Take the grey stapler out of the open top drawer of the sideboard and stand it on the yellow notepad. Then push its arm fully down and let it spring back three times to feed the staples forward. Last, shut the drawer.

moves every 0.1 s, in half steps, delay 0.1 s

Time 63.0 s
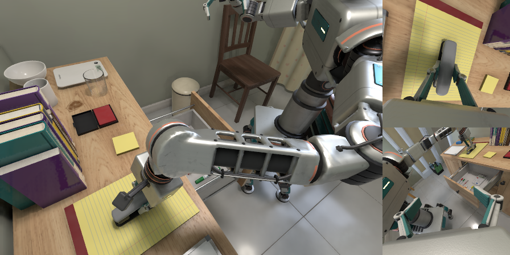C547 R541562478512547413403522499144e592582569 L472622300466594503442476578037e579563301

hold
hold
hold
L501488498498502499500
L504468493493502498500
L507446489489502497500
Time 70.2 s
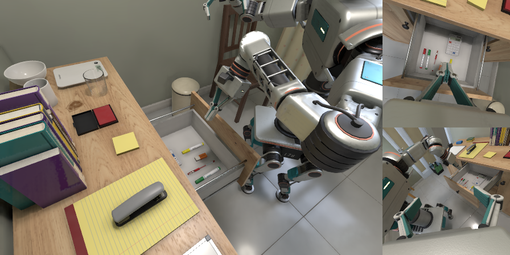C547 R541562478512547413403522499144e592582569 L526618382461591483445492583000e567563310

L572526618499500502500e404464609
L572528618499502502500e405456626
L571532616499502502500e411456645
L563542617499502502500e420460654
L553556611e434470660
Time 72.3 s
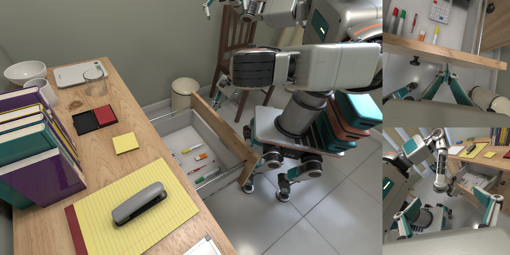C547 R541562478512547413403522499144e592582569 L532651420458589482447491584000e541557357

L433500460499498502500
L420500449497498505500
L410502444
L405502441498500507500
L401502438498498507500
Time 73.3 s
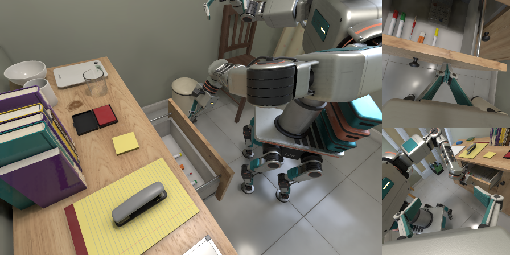C547 R541562478512547413403522499144e592582569 L502651402456588481447492584000e546556341

L401500438496498507500
L401500438
L402500440496498507500
L406500441
L420500449
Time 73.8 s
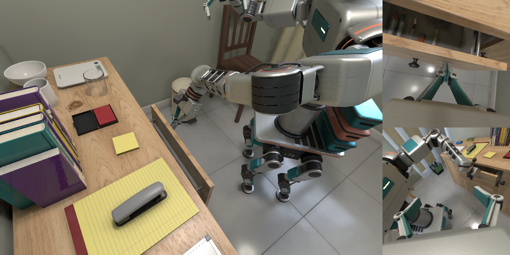C547 R541562478512547413403522499144e592582569 L482652389453586479447492584000e548558336

L433498458
L448498466497500505500
L456498472
L461498474
L463498476
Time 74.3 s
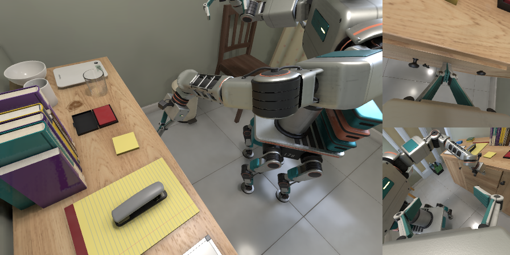C547 R541562478512547413403522499144e592582569 L471652382452585479447492584000e548559336

L471498482
hold
hold
hold
L510494505502498499500
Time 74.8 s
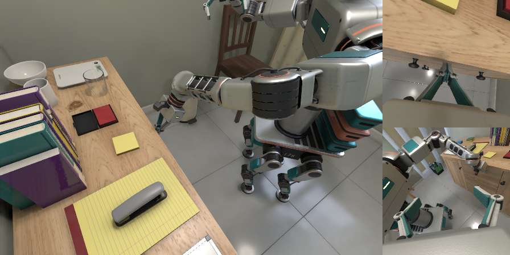C547 R541562478512547413403522499144e592582569 L468652380452585479447492584000e548560336

L531488518503500495513e501482498
L552480532505500490500
L565474541504502486540
L562468539505500484540
L559462536505500484540
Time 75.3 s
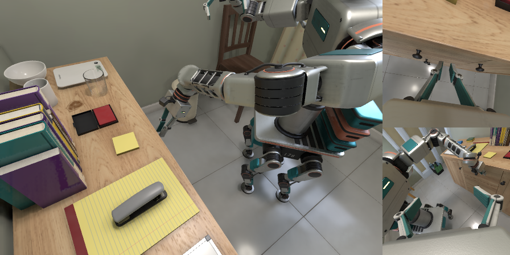C547 R541562478512547413403522499144e592582569 L478648386458589481447493584040e549555335

L555454535506500486540
L554452534506502486540
L549456531504502486531
L542462527505500488500
L529474518
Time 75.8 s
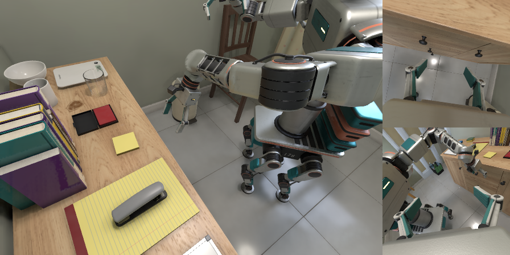C547 R541562478512547413403522499144e592582569 L489638393466593485447494585110e550550333

L516486510503500495500
hold
hold
hold
hold
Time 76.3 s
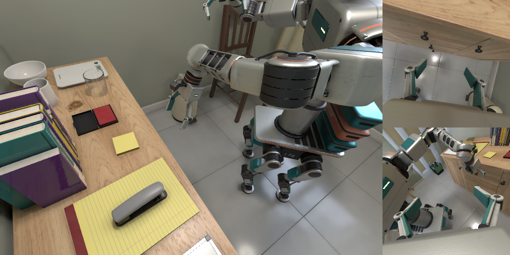C547 R541562478512547413403522499144e592582569 L491637394468594486447494584110e550549333

hold
hold
hold
hold
hold
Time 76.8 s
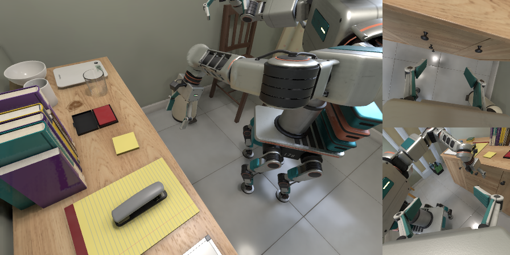C547 R541562478512547413403522499144e592582569 L491637394468594486447494584110e550549333

hold
hold
hold
hold
hold
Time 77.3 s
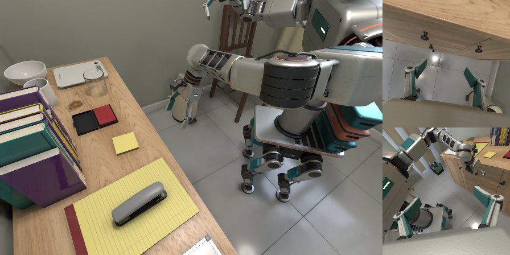C547 R541562478512547413403522499144e592582569 L491637394468594486447494584110e550549333

done
